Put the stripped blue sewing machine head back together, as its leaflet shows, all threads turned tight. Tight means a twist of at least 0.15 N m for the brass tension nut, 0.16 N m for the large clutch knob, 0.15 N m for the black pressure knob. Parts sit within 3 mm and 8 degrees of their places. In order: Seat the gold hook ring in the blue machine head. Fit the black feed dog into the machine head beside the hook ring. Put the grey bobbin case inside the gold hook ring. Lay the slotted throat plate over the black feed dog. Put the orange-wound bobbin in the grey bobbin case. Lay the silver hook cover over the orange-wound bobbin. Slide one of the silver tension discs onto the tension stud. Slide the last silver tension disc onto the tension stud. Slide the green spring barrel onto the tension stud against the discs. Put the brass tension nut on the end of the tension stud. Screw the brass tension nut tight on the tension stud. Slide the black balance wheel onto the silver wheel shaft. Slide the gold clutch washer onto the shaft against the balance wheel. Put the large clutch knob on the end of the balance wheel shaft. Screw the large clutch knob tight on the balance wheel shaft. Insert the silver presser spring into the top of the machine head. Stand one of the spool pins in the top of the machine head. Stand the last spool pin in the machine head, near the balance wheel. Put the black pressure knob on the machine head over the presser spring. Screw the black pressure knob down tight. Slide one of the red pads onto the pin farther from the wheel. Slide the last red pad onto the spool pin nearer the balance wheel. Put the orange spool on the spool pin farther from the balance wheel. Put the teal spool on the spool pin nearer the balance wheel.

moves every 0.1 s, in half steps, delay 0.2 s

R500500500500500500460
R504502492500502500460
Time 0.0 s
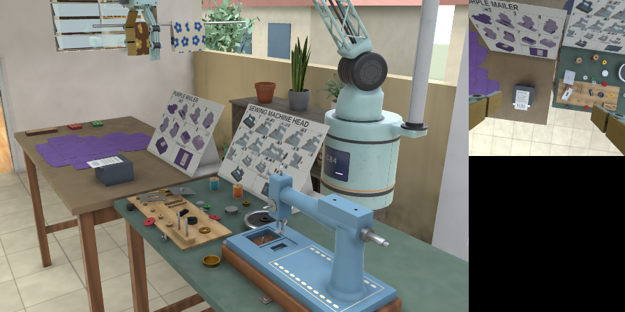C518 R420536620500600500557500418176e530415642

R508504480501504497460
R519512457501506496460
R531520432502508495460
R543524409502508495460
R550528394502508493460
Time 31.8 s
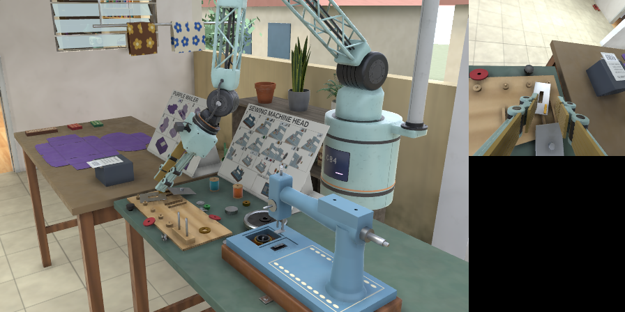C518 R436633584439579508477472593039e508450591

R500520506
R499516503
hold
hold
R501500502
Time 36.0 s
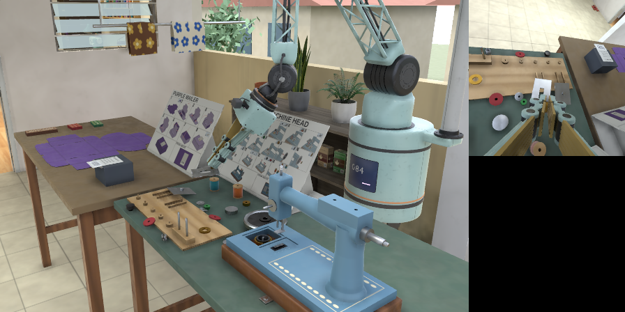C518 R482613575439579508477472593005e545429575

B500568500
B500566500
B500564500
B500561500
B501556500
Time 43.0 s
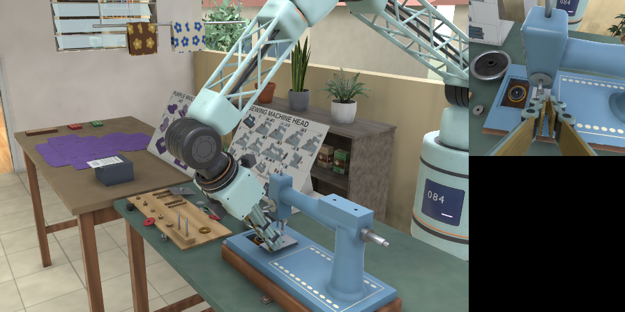C518 R517626476549580534557500418005e551480493

hold
hold
R500502500
R500504500500502500500
R500510500
R500512500
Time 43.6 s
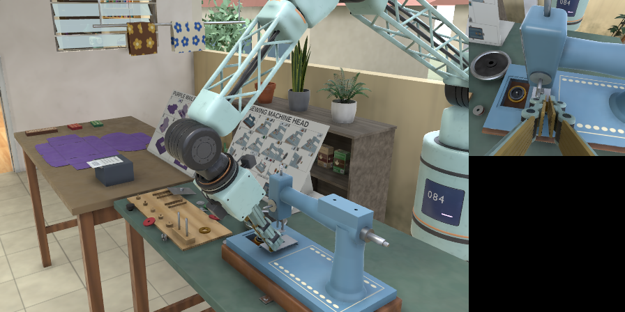C518 R517626476549580534557500418005e551481493

R500510500
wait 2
R500502500
R500500500
R500498500
hold
R500500500
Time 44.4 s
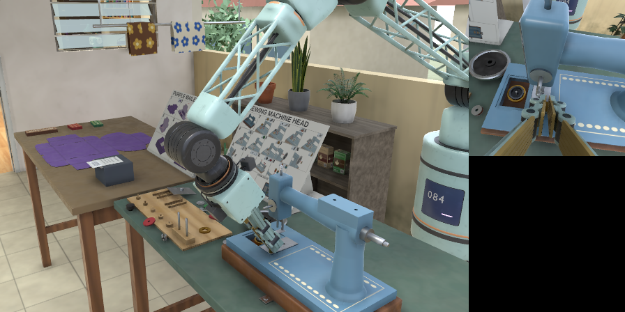C518 R517628476549580534556500417005e551482493

R500506500
R500506500
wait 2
R500504500
R500500500
R500498500
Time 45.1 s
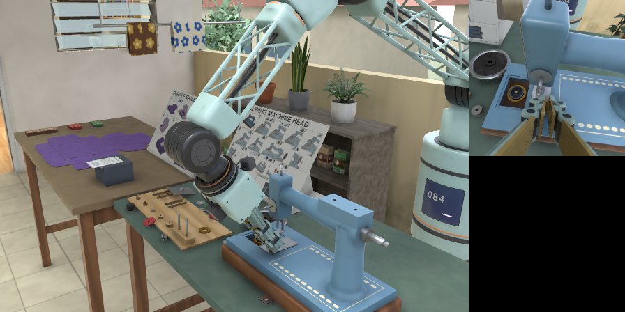C518 R517628476549580534556500417005e551482493

hold
R498502501
R498506501
R500506500
hold
hold
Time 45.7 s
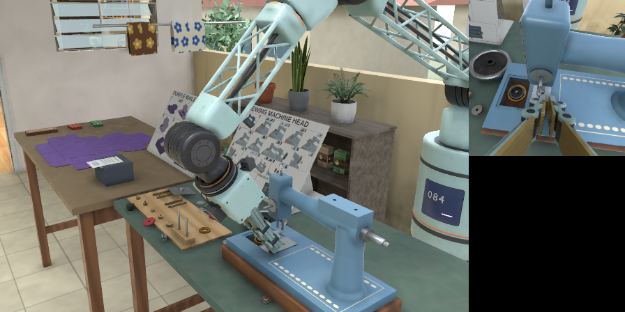C518 R517628476549580534556500417005e550482493

hold
R500500500500500500510
R500500500500500500508
hold
hold
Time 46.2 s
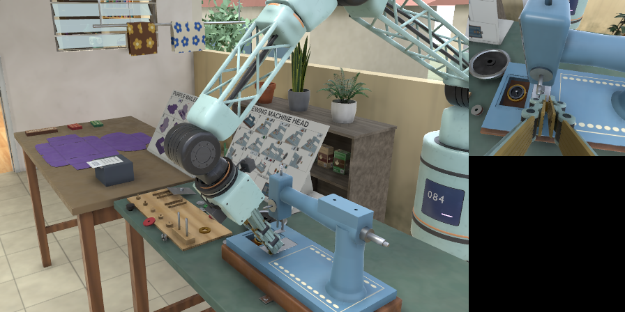C518 R517628476549580534556500417010e550482493

hold
R497496499
R495490498
R492486496
R494484496
R497490497
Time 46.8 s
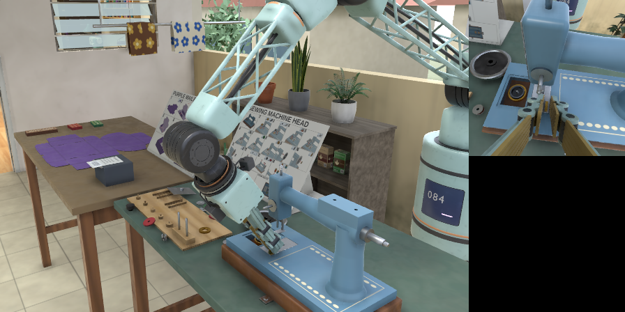C518 R516627475549580534556500417014e551482493

hold
hold
R489484493500500500521
R476464487500502500500
R457444487501512508500
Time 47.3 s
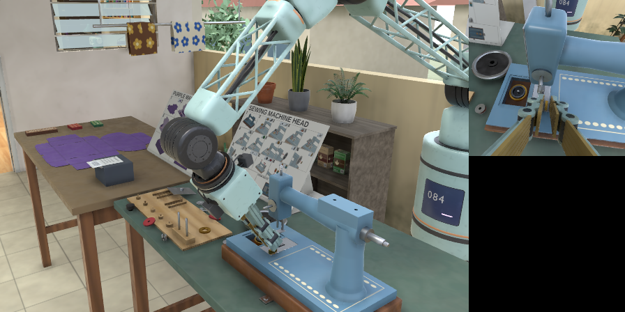C518 R515625475549580534556500417014e551482493

R446440502501526516500
R437460539502542525500
R438492577502552529500
R446518599500560530500
R454528600497562528500
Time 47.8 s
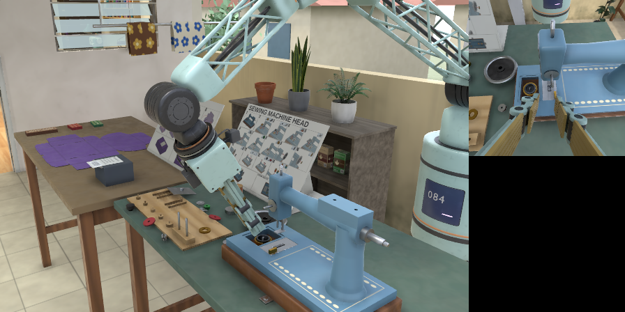C518 R504613475545585527541507409035e551475500

R463538595497562527500
R473548586496562525500
R483554572495560523500
R490558556494558519500
R496554537494550515500
